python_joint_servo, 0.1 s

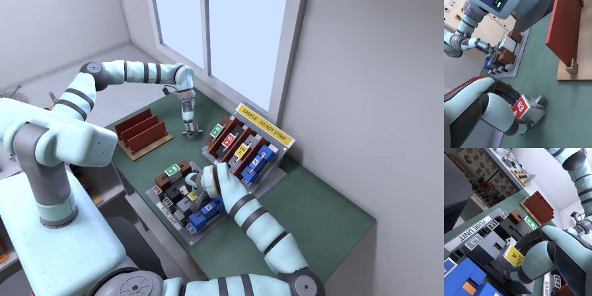R joints 87 61 -61 129 -105 67 160, 388 -34 68, 0 1 -100, 4 100 1, 28, tips 11 19 104, 17 59 106, 3 60 105. L joints 105 63 -99 71 -59 91 41, 572 220 37, 12 -9 -99, 57 82 0, 32, tips 13 -17 104, 18 -61 105, 3 -61 105. Torso joints 157. Base. Camera 145 -424 803, 44 49 -76, 74 -67 0
right.servo_j([1.517, 1.067, -1.063, 2.250, -1.829, 1.162, 2.798])
right.gripper.move(0.028)
right.move_thumb(0.011, 0.019, 0.104)
right.move_index(0.017, 0.059, 0.106)
right.move_middle(0.003, 0.060, 0.105)
left.servo_j([1.830, 1.101, -1.736, 1.242, -1.028, 1.589, 0.723])
left.gripper.move(0.032)
left.move_thumb(0.013, -0.017, 0.104)
left.move_index(0.018, -0.061, 0.105)
left.move_middle(0.003, -0.061, 0.105)
torso.move(0.157)
base.move(0.000, 0.000, 0.000)

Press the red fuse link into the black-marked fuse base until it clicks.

right.servo_j([1.533, 1.072, -1.048, 2.246, -1.805, 1.179, 2.789])
right.gripper.move(0.032)
right.move_thumb(0.011, 0.014, 0.104)
right.move_index(0.017, 0.061, 0.106)
right.move_middle(0.003, 0.062, 0.105)
left.servo_j([1.827, 1.099, -1.736, 1.244, -1.027, 1.583, 0.726])
left.gripper.move(0.024)
left.move_thumb(0.013, -0.021, 0.104)
left.move_index(0.018, -0.057, 0.105)
left.move_middle(0.003, -0.056, 0.105)
